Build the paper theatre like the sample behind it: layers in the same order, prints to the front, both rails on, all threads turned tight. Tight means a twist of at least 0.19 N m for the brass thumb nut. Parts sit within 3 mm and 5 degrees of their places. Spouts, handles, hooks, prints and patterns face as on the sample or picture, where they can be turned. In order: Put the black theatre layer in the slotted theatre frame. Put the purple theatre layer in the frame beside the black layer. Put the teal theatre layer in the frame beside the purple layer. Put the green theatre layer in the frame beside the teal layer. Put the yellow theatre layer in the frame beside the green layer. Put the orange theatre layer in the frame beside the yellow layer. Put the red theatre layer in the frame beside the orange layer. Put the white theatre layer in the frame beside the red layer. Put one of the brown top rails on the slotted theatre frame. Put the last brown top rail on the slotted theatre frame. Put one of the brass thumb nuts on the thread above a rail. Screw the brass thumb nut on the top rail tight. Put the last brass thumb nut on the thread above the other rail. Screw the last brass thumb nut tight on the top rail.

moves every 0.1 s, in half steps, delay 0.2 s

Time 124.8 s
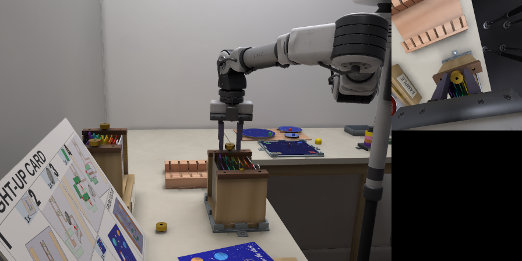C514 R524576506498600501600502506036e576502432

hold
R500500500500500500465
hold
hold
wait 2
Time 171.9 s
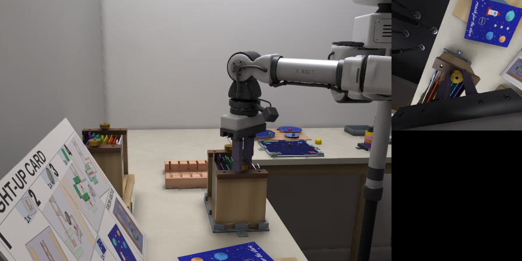C514 R528576464499600500417500444026e609521421

R499500503503612501500
R499500503501612502500
R499500503501612502500
R498498504503612501500
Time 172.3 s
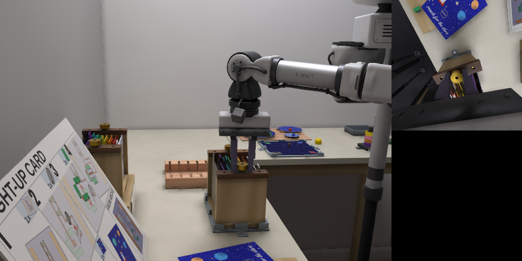C514 R528576464500600501403499524026e608525421

R499498503503612501500
R499500503504612502500
R499500503504608502500
R499498503502592503500
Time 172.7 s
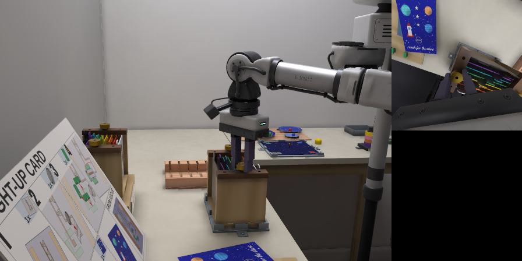C514 R528576464500600500452500588026e608528421

R499498503502572503500
R499498503503542501500
hold
hold
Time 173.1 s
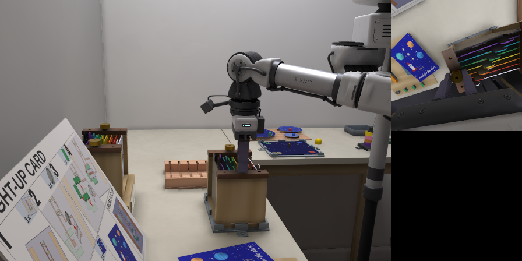C514 R528576464499600500512500599026e607530421

hold
R498498501503500501510
R498498501503500501509
hold
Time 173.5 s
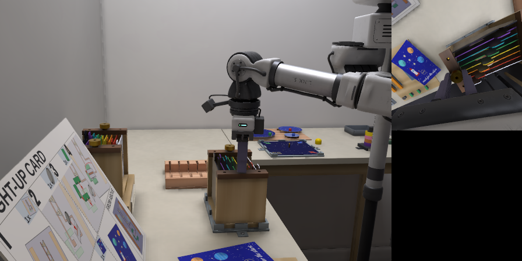C514 R528576464500600500515500599026e607530421

R501500502
R501502502500484500500
R500500500500458500500
R500500500500430500500
